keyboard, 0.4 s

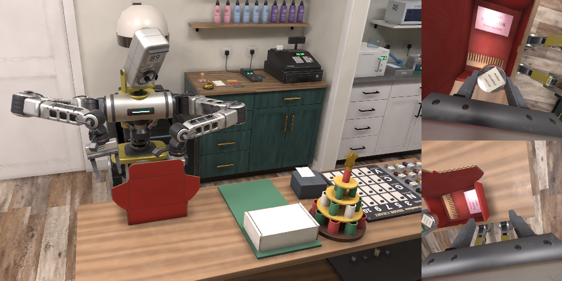R -358 723 1168, 18 97 -13, -95 14 -27, 70. L -125 786 1223, -13 99 -4, -29 0 96, 54. Base. Camera 906, 1 44 90, 100 -3 0

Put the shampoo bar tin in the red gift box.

L> a53 f49 s27 x3
